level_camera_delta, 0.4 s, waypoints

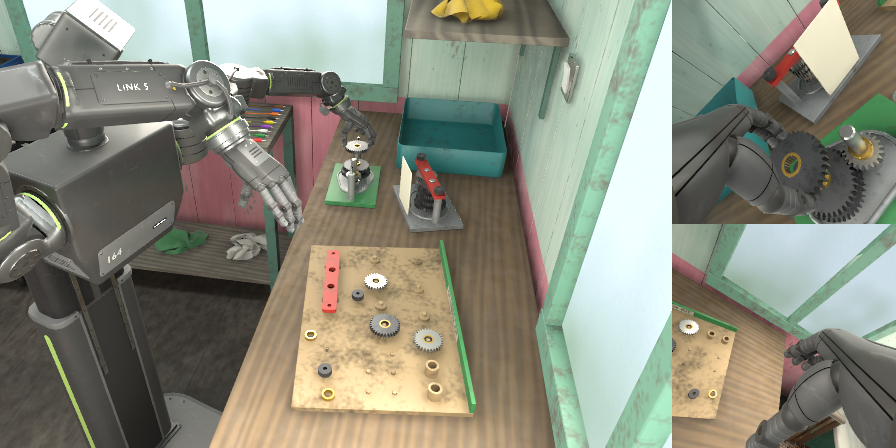R -99 466 700, 0 100 0, 89 0 -46, 81, tips 13 -10 103, 18 89 104, 3 90 105, -11 90 102, -24 88 86. L 67 753 1489, 0 100 0, -99 0 14, 60, tips 12 -3 105, 20 -76 106, 5 -75 105, -9 -36 47, -18 -35 43. Base. Camera 883, 0 57 82, 100 0 0

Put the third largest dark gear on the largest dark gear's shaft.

R500500500 L499508500500500500485t503460492i498521499m500520496r500500500l500500500 B500500500
